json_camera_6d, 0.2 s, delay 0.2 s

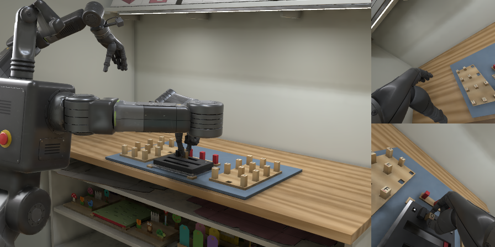R 0 102 1575, -1 98 21, 67 -15 73, 4, tips 15 33 124, 16 58 125, 7 45 63, -10 43 55, -22 42 51. L -269 -212 1667, -2 98 19, -47 16 -87, 96, tips 15 12 123, 21 -106 124, 4 -106 125, -13 -107 122, -28 -104 102. Base. Camera 466, 2 -98 -19
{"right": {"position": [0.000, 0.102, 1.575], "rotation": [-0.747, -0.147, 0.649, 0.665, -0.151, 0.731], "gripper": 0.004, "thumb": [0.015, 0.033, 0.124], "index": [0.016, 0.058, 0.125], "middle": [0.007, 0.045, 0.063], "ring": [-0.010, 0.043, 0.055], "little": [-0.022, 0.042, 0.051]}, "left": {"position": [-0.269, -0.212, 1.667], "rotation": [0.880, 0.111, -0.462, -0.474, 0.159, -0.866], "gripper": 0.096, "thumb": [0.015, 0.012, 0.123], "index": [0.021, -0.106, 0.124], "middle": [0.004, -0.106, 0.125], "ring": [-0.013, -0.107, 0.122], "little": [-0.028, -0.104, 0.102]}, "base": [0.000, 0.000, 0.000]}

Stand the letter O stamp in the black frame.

{"right": {"position": [-0.001, 0.102, 1.575], "rotation": [-0.746, -0.147, 0.649, 0.666, -0.149, 0.731], "gripper": 0.004, "thumb": [0.015, 0.032, 0.124], "index": [0.016, 0.060, 0.125], "middle": [0.007, 0.045, 0.063], "ring": [-0.010, 0.043, 0.056], "little": [-0.021, 0.041, 0.051]}, "left": {"position": [-0.268, -0.211, 1.667], "rotation": [0.880, 0.112, -0.461, -0.474, 0.159, -0.866], "gripper": 0.096, "thumb": [0.015, 0.012, 0.123], "index": [0.021, -0.106, 0.124], "middle": [0.004, -0.106, 0.125], "ring": [-0.013, -0.107, 0.122], "little": [-0.028, -0.104, 0.102]}, "base": [0.000, 0.000, 0.000]}
